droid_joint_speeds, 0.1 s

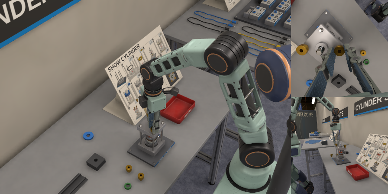R joints -24 18 -33 119 12 47 107, 428 -36 186, -1 -1 -100, -84 54 0, 24. Torso joints 371. Camera -104 858 1289, 40 -62 -67, -85 -53 -1

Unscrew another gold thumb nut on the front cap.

[0.35, -0.06, 0.40, 0.01, -0.17, -0.03, -1.90, 0.88, 0.000]
